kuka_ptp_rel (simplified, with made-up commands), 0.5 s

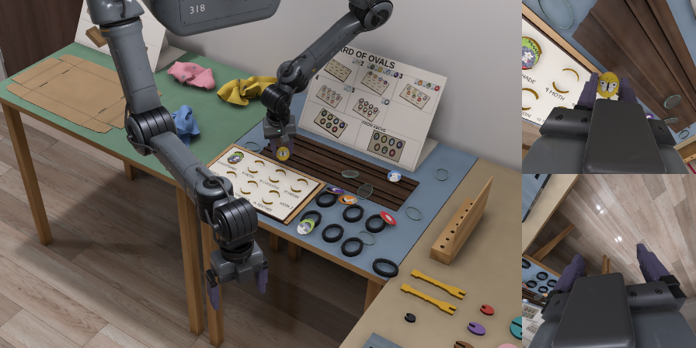R joints 19 -2 -7 78 1 -97 7, 536 -183 247, 0 0 -100, 0 -100 0, 94. L joints -16 46 -88 100 18 -62 -131, -78 233 63, -10 17 -98, 43 90 11, 39. Torso joints 771. Base. Camera 1437 -554 1361, -70 33 -63, 43 90 0

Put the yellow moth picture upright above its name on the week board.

L: PTP_REL {A1 10.67, A2 -7.65, A3 -20.11, A4 -5.20, A5 9.26, A6 5.01, A7 -21.88}
L: GRIP(32.8)
